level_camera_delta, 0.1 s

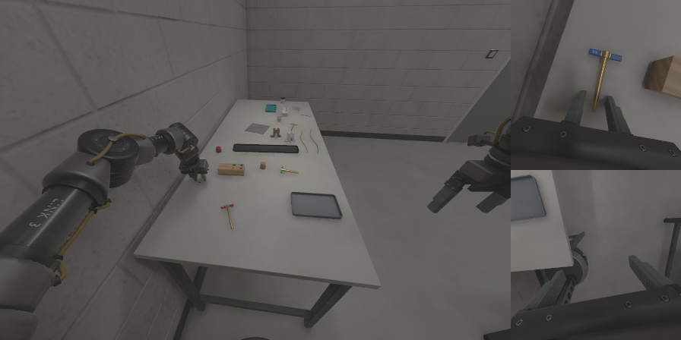R 485 319 261, 0 100 0, 100 0 1, 110. L -267 542 618, -1 95 30, 100 0 2, 34. Base. Camera 1376, 0 62 78, 100 0 0

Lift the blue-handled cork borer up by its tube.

R500500500 L500501500500500500466
